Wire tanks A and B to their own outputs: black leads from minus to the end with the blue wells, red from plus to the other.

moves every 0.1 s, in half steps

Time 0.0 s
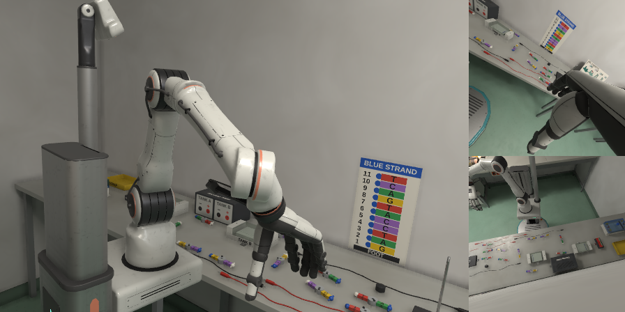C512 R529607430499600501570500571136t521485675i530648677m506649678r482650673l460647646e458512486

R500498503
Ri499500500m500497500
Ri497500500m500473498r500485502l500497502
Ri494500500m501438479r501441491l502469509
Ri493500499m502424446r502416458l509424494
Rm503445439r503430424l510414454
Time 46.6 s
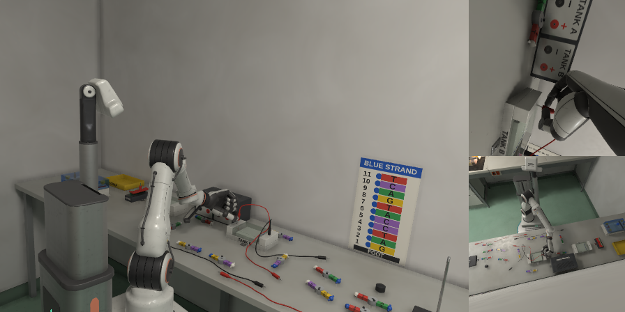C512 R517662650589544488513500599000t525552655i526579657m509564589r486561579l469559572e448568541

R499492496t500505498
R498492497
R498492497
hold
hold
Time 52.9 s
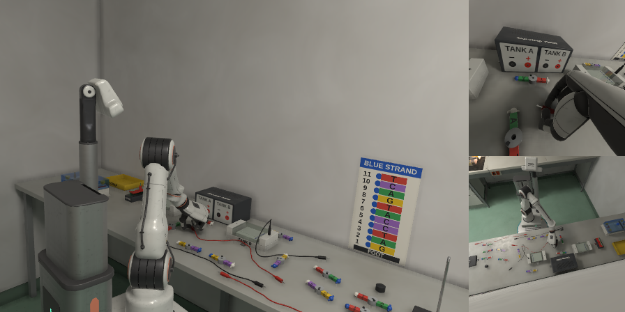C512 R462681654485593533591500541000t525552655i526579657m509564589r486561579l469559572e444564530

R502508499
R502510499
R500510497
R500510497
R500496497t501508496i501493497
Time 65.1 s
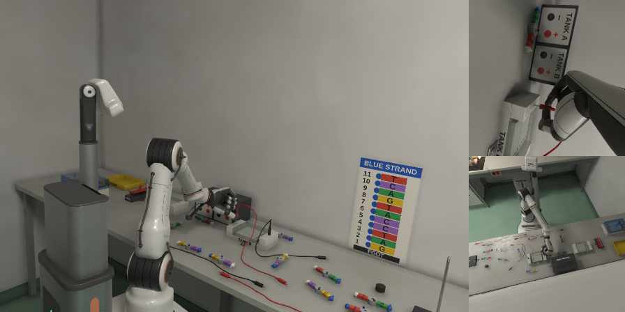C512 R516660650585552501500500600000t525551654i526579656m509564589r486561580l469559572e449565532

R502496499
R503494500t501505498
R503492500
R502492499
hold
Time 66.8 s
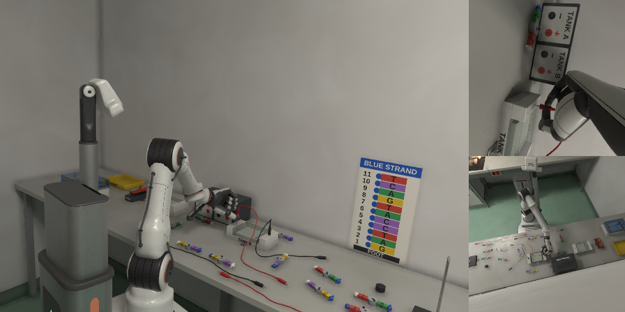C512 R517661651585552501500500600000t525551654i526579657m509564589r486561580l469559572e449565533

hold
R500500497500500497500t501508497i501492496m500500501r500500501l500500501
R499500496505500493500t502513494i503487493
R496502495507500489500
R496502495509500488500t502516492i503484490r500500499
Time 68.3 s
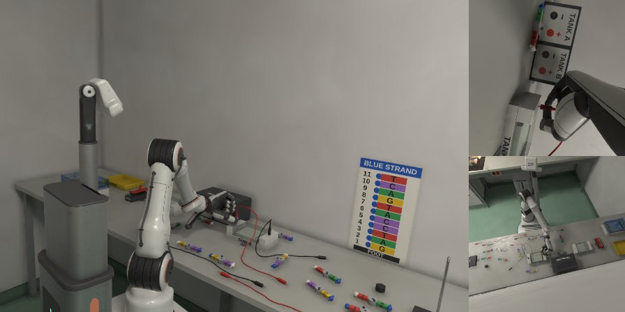C512 R516663650590544505499490600000t522552653i526578655m509564589r485561579l469559572e449566536

R502518499504500499500
R500522497503500500500
R500524497503500500500
R502526499t508528484
R503528498502500499500
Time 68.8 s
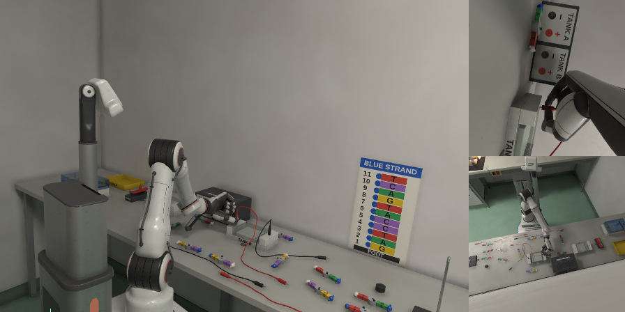C512 R516664651589544507499486599000t518553653i526578655m509564589r485561579l469559572e449566537

hold
hold
hold
R502510499t506515493i503485491
R502502499t501501499i501498499l500500501
R502500499t500499500i500501500l500500501
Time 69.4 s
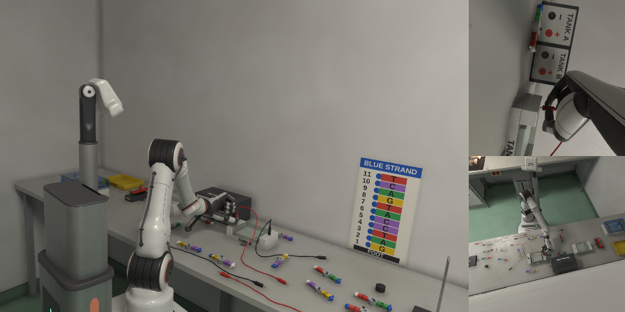C512 R516664651589544507499486599000t517552653i526578655m509564589r485561579l469559572e449567537

Rt500499500l501500500
R502498499495502497500t500499500i499502500l501500500
R500494497489502496500t501498500i500502500
R499490496485500494500t504494501i499509500m500499505r500499502l500499502
R499488496482500494500t507492501m500498510r501497508l501497507
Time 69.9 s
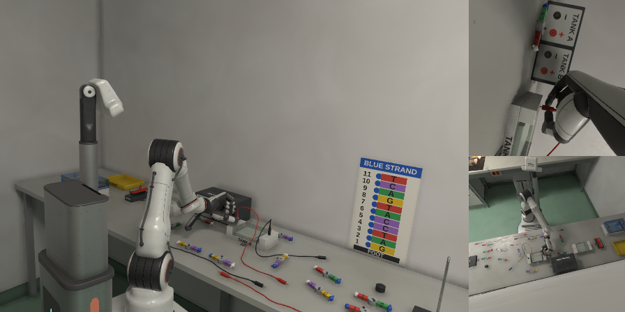C512 R516664650591542504499493600004t517548653i526583656m509564590r485561580l468559573e449567537

R499490496485502494500t506496501i499506501m500497511r500498505l501498505
R500492497490502497500t504500501m499500509r501496506l501498507
R502496496494500499500m499500506r500497505l501499506
hold
Rm500500503r500500503
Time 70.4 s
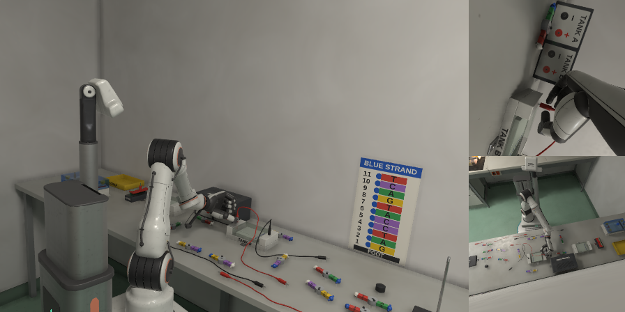C512 R516662650592539499500502600009t524545655i525589657m509561604r486556590l470556583e448566537

Rr500501502l501500501
Rt500502500i500497500r500501503
Rt500505500i500495500l500500501
Ri500495500
Ri500495500
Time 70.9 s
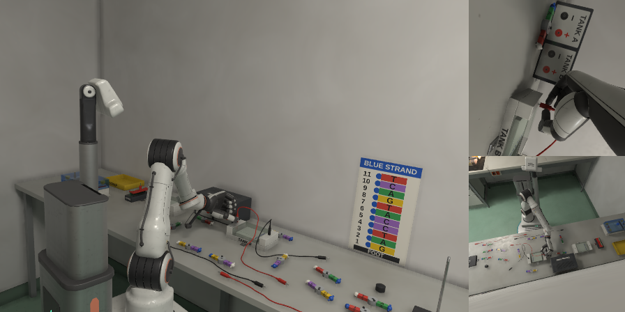C512 R516662650592539499500502600003t524549655i525585657m509561605r486557594l470556585e448566537

Rt501502500i501494500
Rt501502500i501494500
Rt500503500i500498500
Rt500504498i501495497l501500499
Rt502515492i503484490m500500497r500501497l501500497
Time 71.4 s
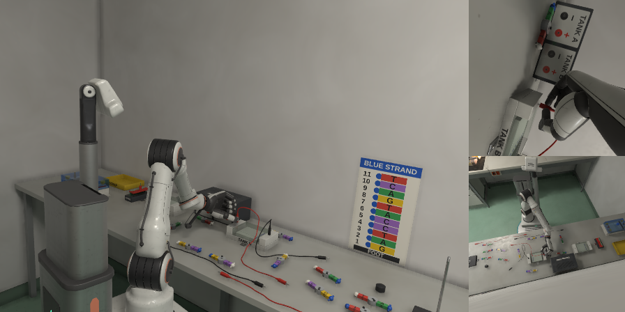C512 R516662650592539499500502600000t524552655i526581657m509561605r486557594l470556584e448566537

Rt504525485i506474483m500499495r500500496l501501496
Rt504528483i506472481r500500496
Rt504528484i506472482m500500495r500500496l501501496
Rm500500495r500500496
Ri506472481r500500496l500501497
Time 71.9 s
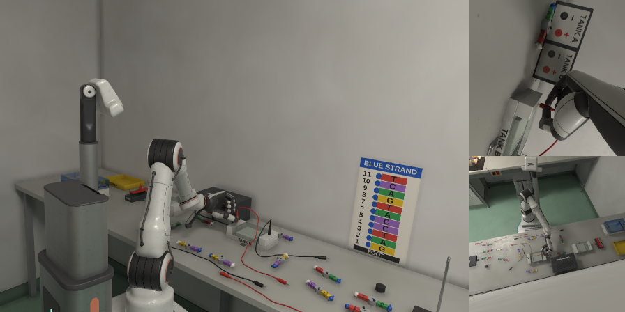C512 R516662650592539500500502600000t525554653i526579657m509561597r486557587l470557578e448566537

Rm500500496r500501496l500501497
Rm500500496r500501496l500501497
hold
Rm500501497r499501497l500501497
R500502497502500499500
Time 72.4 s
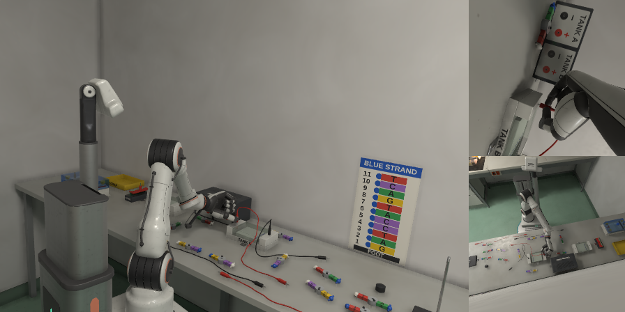C512 R516662650592539500500502600000t525554653i526579656m509562592r486558582l469559574e448566537

R500506497504500499500m500502498r499502498l500501498
R499510496506500501500
R501512494506500501500m500502498r500502499
R501516494506500501500
R501518494506500501500
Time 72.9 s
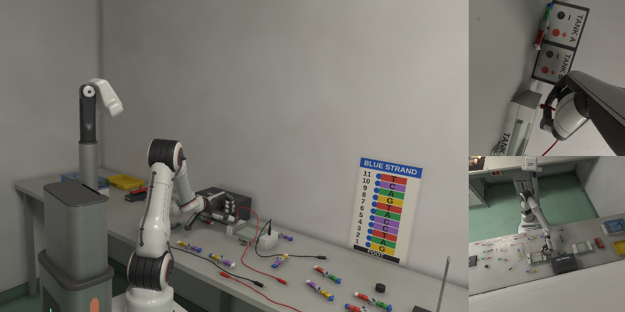C512 R516663650592539502500495600000t522554653i526579656m509564589r486560580l469559573e448567538

R502520496504500499500
R503522495503500500500
R502524496503500500500
R502526496502500499500
hold
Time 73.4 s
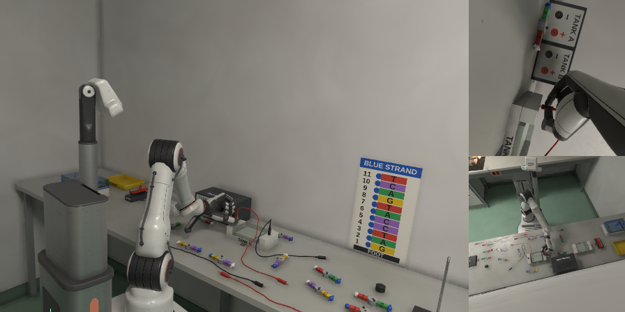C512 R516664650592539504500490600000t519555653i526579656m509564589r486560580l469559573e449567539

hold
R503522495
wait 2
R502524496500500500500
R502526496502500499500
R503530495502500499500
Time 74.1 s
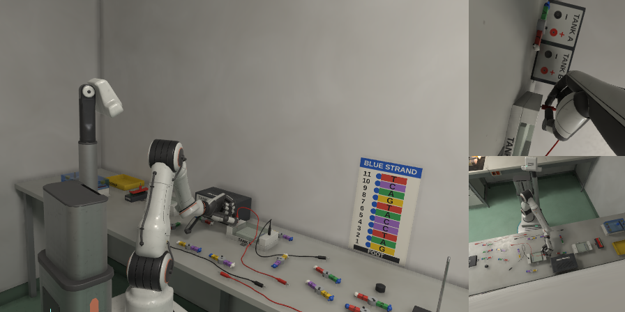C512 R516664650592539505500488599000t518555653i526579656m509564589r486560580l469559573e449567540

R503530495500500500500
R502524496502500499500
R502526496502500499500
hold
hold
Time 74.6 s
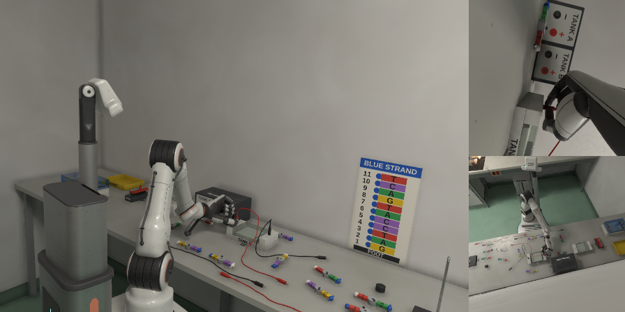C512 R516666650592539507499484599000t517555652i526579656m509564589r486560580l469559573e449568541

R503500500500500500500
hold
hold
R500504500
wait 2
R500502500t505514493i503485492
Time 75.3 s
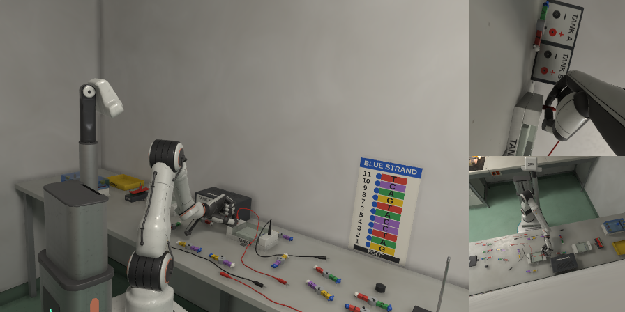C512 R516665650592539507499484599000t518554653i526579656m509564589r486560580l469559573e449568540

R502500499t499500500i500499500
R500500500t500499500i499501500
R500500500t500498500i498502500
R499498498t501499500i499502500
R493496498t501498500i500503500
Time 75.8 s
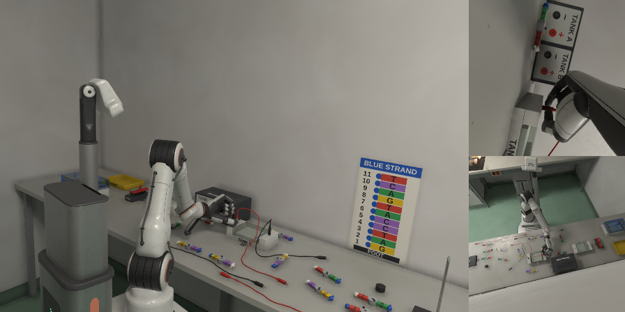C512 R515665650592539507499485599000t518551653i526581657m509564589r486560580l469559573e449568540

R482488496500500503500t503491502i499509500m500498506r500499502l501498503
R470478498501500507500t505490501i499509500m500497510r500497509l501497505
R463462498508504514500t505494501m500497511l501497508
R465452497518508516500m500500509r500499505
R472446497525512516500m500501506r500500503l500500504
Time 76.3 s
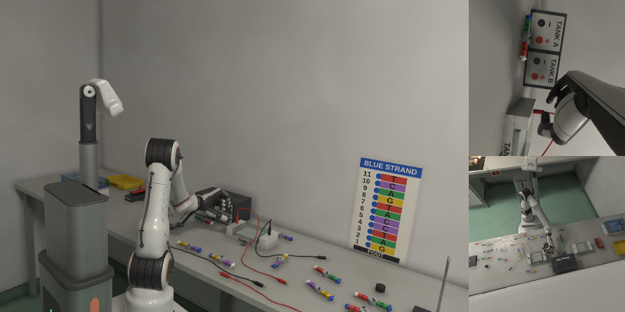C512 R508658650589546507504478598012t523542655i525590657m509561601r486557589l470556580e446565533

R481446495528516516500m500501504r500500503l500500503
R485448494531518517500
R490448490531518517500r500500503l501500502
R494450482528516516500l501500502
R497454474528518516500r500500502
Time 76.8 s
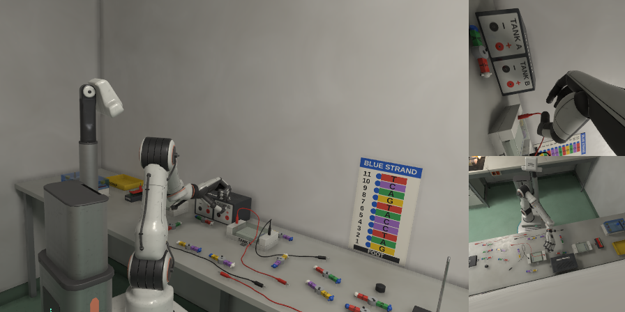C512 R503645648581557508523454586012t524543655i525591657m509562605r486557593l470556584e445563525

R501458466528520516500
R504462464528520516500
R506464459528520516500
R508466455526520517500
R511470456525520516500
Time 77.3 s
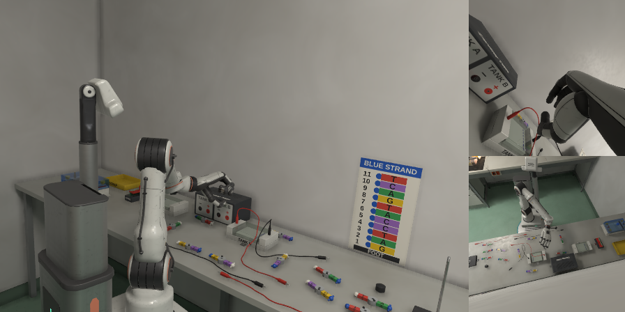C512 R503636639574567511544440567012t524543655i525591657m509562605r486557594l470556585e444562514

R511472456525522516500
R511474453525522516500
R511474453525522516500
R513476455525522516500
R514476456525522516500
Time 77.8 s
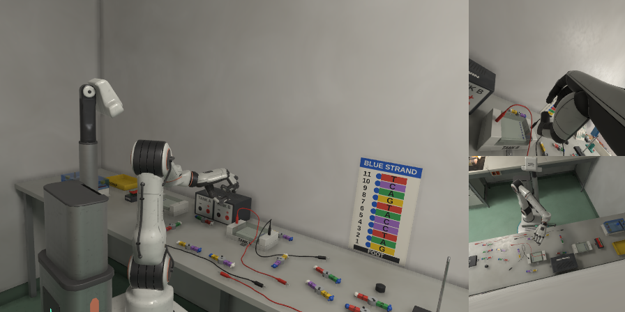C512 R506628626564575516567435537012t524543655i525591657m509562605r486557594l470556585e444562503

R513476455524524514500
R514478453524524514500
R516482455524524514500
R517484454525524516500
R517488454522526516500
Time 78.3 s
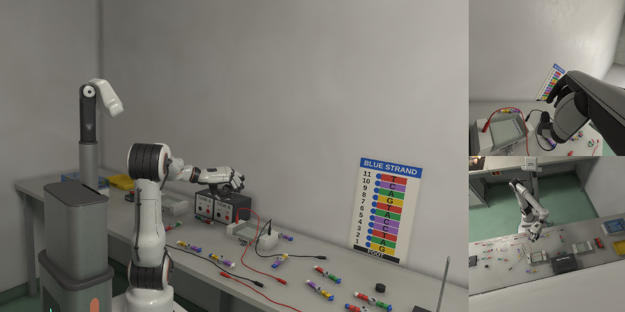C512 R509623614557579523581441505012t524543655i525591657m509562605r486557594l470556585e444563494

R519492452521526514500
R520496454521528514500
R521500453520528515500
R521504456518530514500
R522508457517532512500
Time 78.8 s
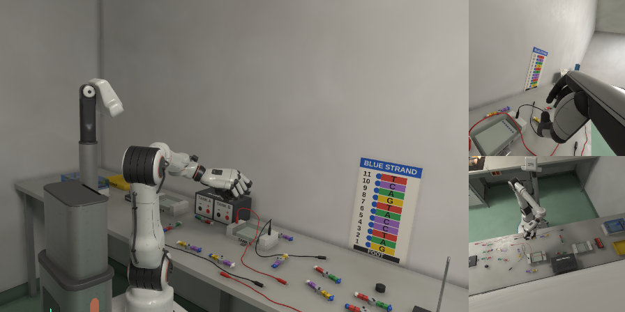C512 R514623602552582526585455472012t524543655i525591657m509562605r486557594l470556585e442564490

R524514459514532512500
R525518460514532512500
R524522463511534511500
R523524464511534511500
R524526469510534510500
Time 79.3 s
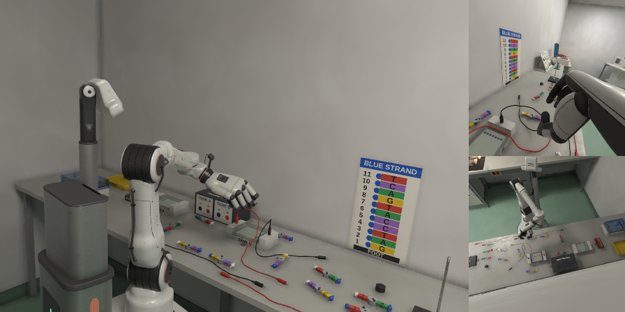C512 R521628591549584522575471441012t524543655i525591657m509562605r486557594l470556585e441563494

R524528469510536510500
R522530473507536509500
R523530474507536509500
R524530476506536508500
R523532474506536508500
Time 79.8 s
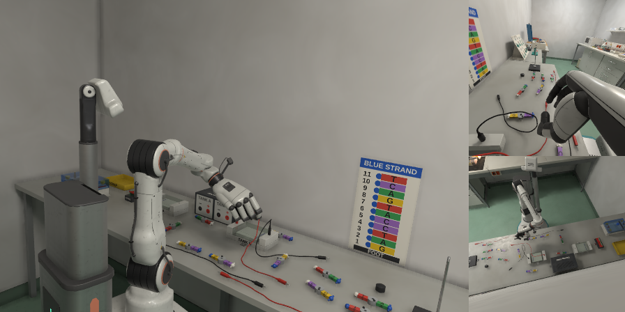C512 R527636583548587513553483417012t524543655i525591657m509562605r486557594l470556585e443562505

R523532474506536508500
R523530477506536508500
R523530477505536506500
R522530476505536503500
R522530476505538503500
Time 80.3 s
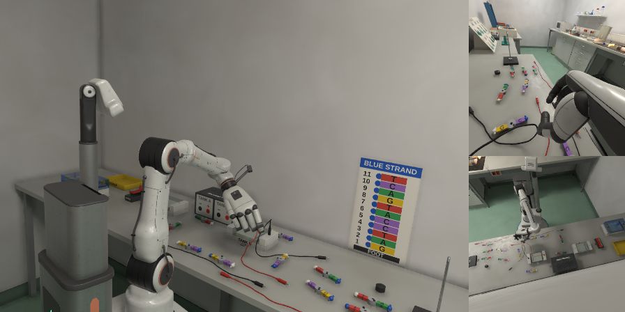C512 R533645576545589502522491403012t524543655i525591657m509562605r486557594l470556585e449562517

R521530478507538505500
R521530478505536506500
R520528477504536505500
R521528478504536502500
R521528478504536502500
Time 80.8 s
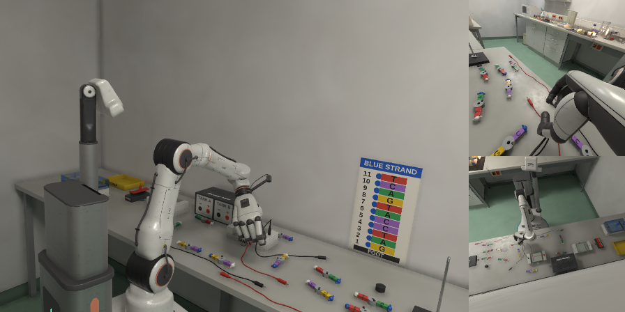C512 R538654569540591491485496401012t524543655i525591657m509562605r486557594l470556585e458565528

R522528476505536503500
R523528477505536503500
R521528478502536503500
R521526478502536503500
R520528477504538502500
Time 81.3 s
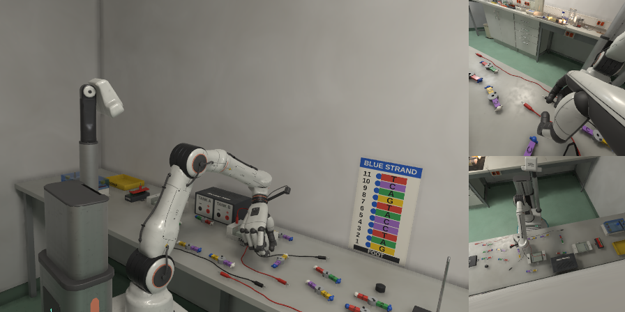C512 R544662563532593481452499412012t524543655i525591657m509562605r486557594l470556585e469570536

R520526477504536502500
R516520482501528502500
R511512489501518502500
R503506495502508499500
hold
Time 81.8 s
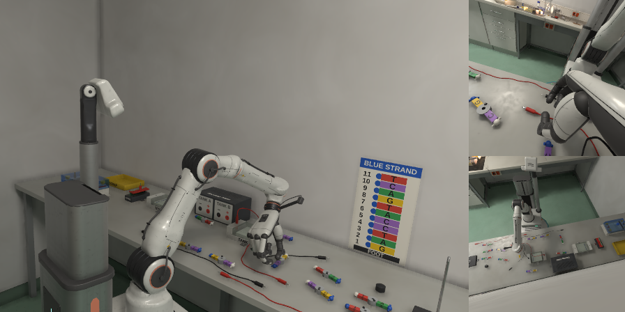C512 R547667559526593475433499426012t524543655i525591657m509562605r486557594l470556585e477573538

R498498497
hold
R500500497
R507508489501502502500
R517518479501504502500
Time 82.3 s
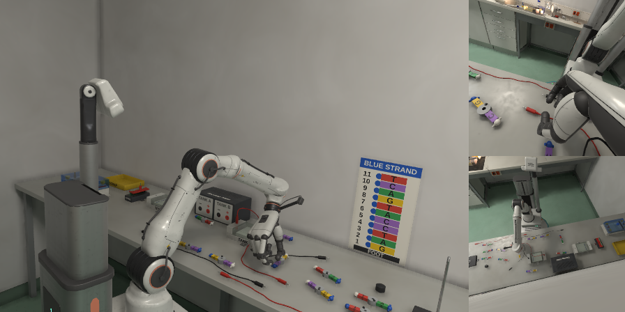C512 R548668558526593475432500426012t524543655i525591657m509562605r486557594l470556585e477573538

R523528472500504500500
R525536467502504499500
R522542473502504499500
R514542482
R507532492500502500500
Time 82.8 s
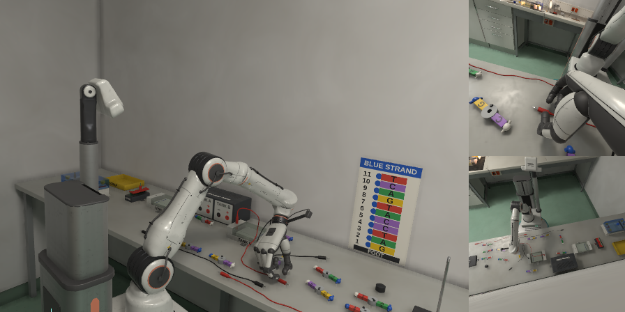C512 R554679551525593475430500429012t524543655i525591657m509562605r486557594l470556585e483576538

R502520496
R499508498
hold
R499498498
hold
R499500498
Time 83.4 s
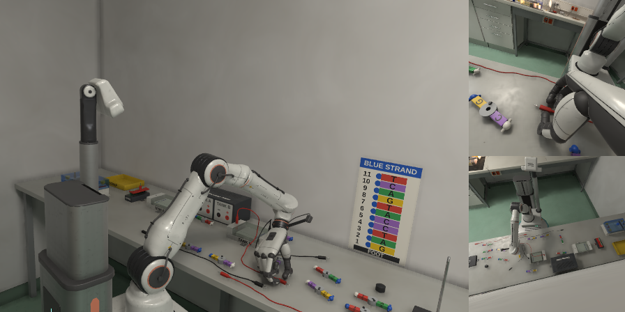C512 R554682551525593475429500429012t524543655i525591657m509562605r486557594l470556585e484577539

R499504498
R499506498
R499508498
R499508498
R499498498
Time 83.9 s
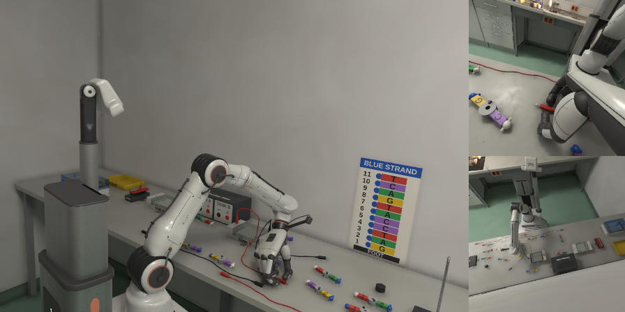C512 R554683551525593475429500429012t524543654i525591656m509562605r486557594l470556585e485577539

Ri499500500
hold
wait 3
Rt500503500i500497500
Rt500505500i500495500
hold
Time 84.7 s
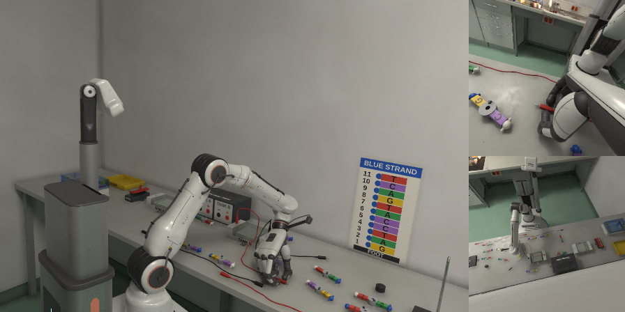C512 R554683551525593475429500429007t524546655i525588657m509562605r486557594l470556585e485577539

Rt500503500i500495500
Rt500502500i500495500
Rt500502500i500495500
Rt500503500i500495500
Rt500503500i501495500
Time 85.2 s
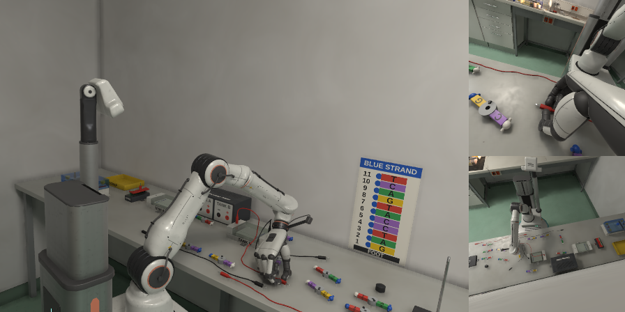C512 R554683551525593475429500429000t524550655i526581657m509562605r486557594l470556585e485577539

Rt500504500i501495500
R499500498t500500499i500499499
Rt501504498i501495497m500500499r500500498l500500498
Rt501509495i501491494m500500495r500500496l500500496
Rt502512494i502489493r500500496l501500496
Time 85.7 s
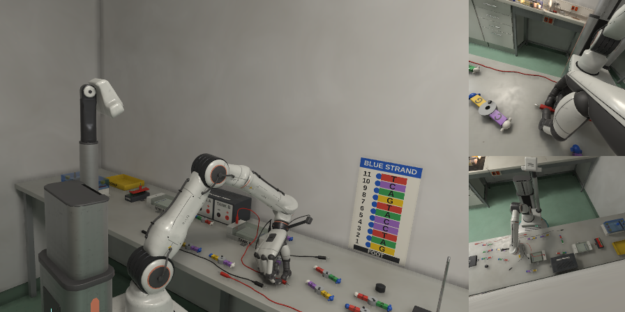C512 R554683551525593475429500429000t524551654i526578656m509562602r486557591l470556582e485577539

Rm500500495r500500496l501501496
R499500498t502512495i502489494m500500496r500500496l501501496
Rt501510497i502491496m500500496r500500496
R499500498t501506498i501494498m500500496r499501496l500501497
Rt501505498i501495498m500500496r499501496l500501497
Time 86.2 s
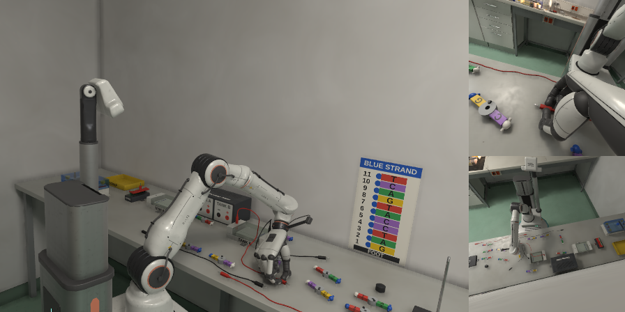C512 R554683551525593475429500429000t525552654i526578656m509562595r486558585l470557577e485577539

R499502498t501506498i501493497m500500496r500501496l500501497
Rt501508497i501492496m500500496r500501496l500501497
R499500498t501509496i502491495m500501497l500501497
Rt501510496i502490495m500501497r499502498l500501498
Rt501512495i502489494m500502498
Rr499502499
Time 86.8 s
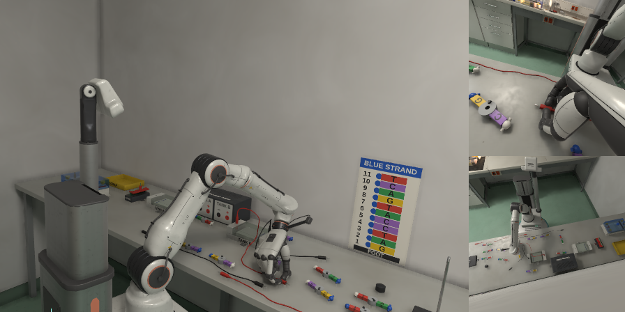C512 R554683551525593475429500429000t524552654i526578656m509563589r486560580l469559572e485577539

Rr500502499
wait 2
R499486498
R497468500500498500500
R496444501503496498500t502507497i502492496
R496424501505494493500t501504499i501495498
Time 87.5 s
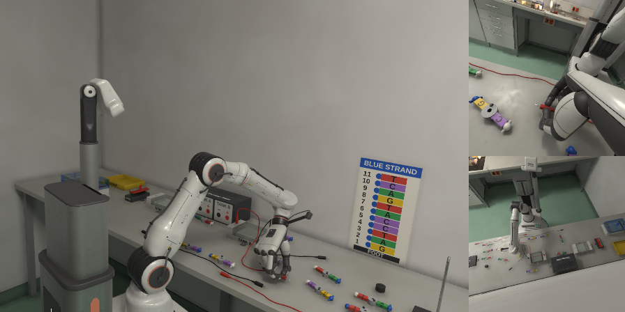C512 R554678551525594475430500429000t524552654i526578656m509564589r486561579l469559572e482575537

R492408503507488487500t501506498i501494497
R488398507511482481500t501507497i501493496
R483392514514478479500t501509496i501491496
R479394519514476479500t502510495i502490495
R473406527512474480500t502511495i502489494
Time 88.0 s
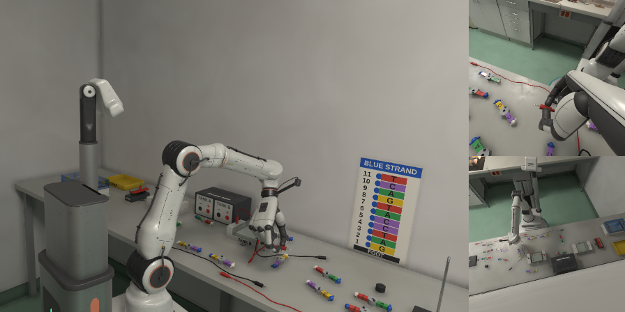C512 R551649555544590493446520418000t524552654i526578657m509564589r486561579l469559572e461565524

R466412537511472481500t502512495
R459426545508468484500t502513495i503488494
R455436553507466487500
R453446557507466487500
R450454559507466489500
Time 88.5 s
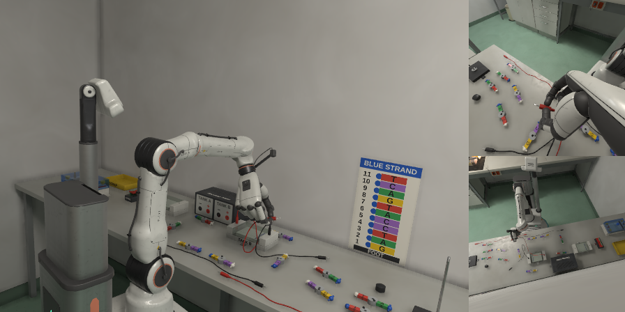C512 R541629570556581516477534409000t525553655i528578657m509564589r486561579l469559572e445562510

R447466562505466491500
R445472566504464492500
R445484569501464494500
R443494573499462496500
R444506572498462497500
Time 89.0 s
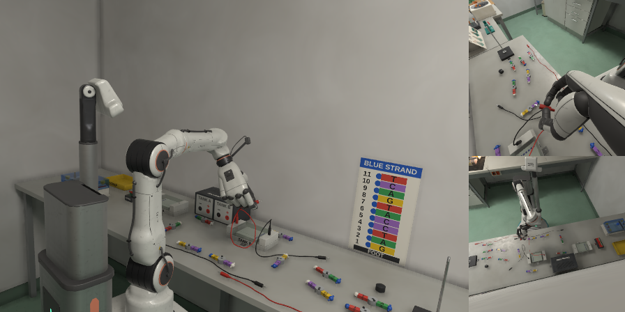C512 R525622590553577536511535407000t525553655i528578657m509564589r486561579l469559572e442562504

R444514574493462498500
R444526574490464497500
R441536577489464499500
R444542574487466500500
R445548576486466498500
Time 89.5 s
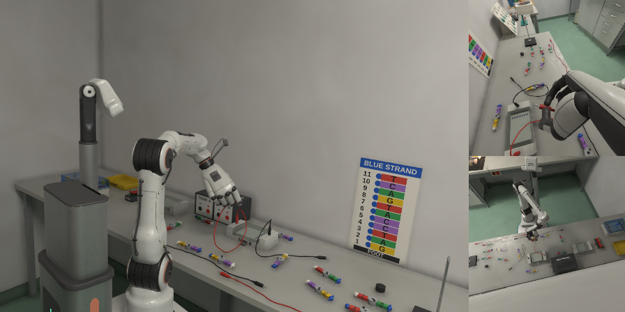C512 R509630612541580543543525413000t525553655i528578657m509564589r486561579l469559572e445562511

R448554573486468498500
R449558575486468498500
R455560576486470498500
R459562578486472498500
R463566577488474497500
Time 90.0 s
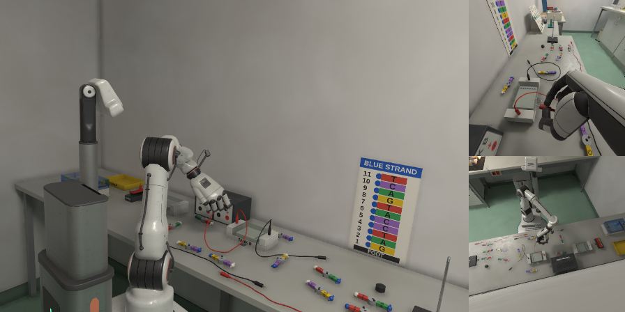C512 R494646633532586541566511426000t525553655i528578657m509564589r486561579l469559572e445564529

R468568576488476497500
R475572575488478497500t503512494i500487493
R481572573489480499500
R487560555492484499500
R494540538497488500500
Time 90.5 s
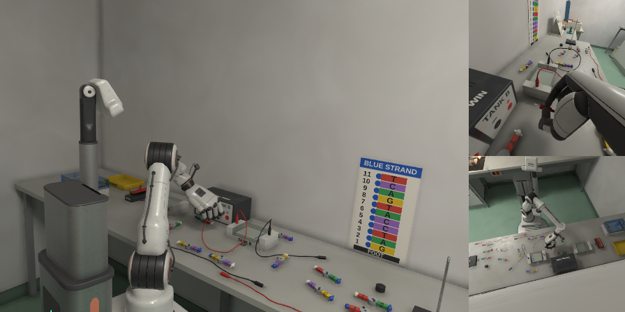C512 R487665652527590535579500439000t525552655i526578657m509564589r486561579l469559572e443572550

R498520517500494500500
hold
Rt502511495i502489494
Rt501507497i501493496
R504500499501500502500t501505498i501494497
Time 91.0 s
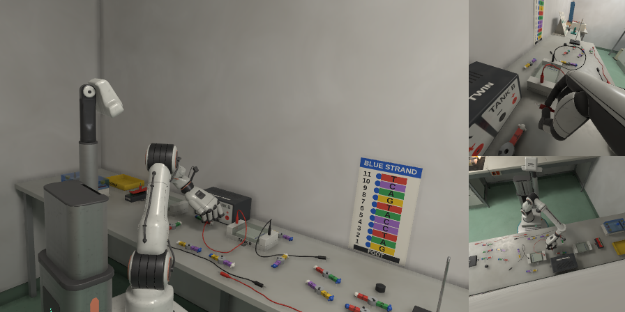C512 R487668655526590536581500441000t525552655i526578657m509564589r486561579l469559572e443573552

R511506507
R518514516498500501500
R528524526497500502500
R536530533495500504500
R534524534t501507496i501493496
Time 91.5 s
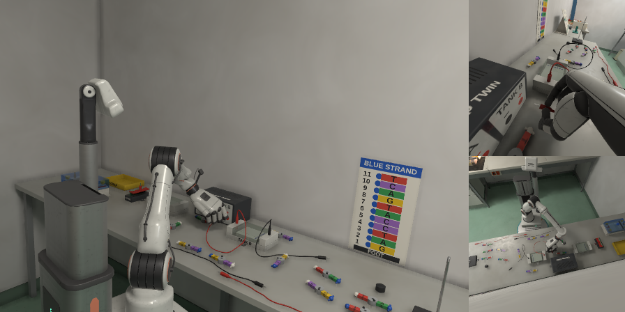C512 R492673661524591533581500441000t525552655i526578657m510564589r486561579l469559572e445577559

R529514531500500503500t502509496i502492496
R519504521t502510495i502491495
R511498511t502511495i502490494
R505496503502500499500i502489494
Rt502511495
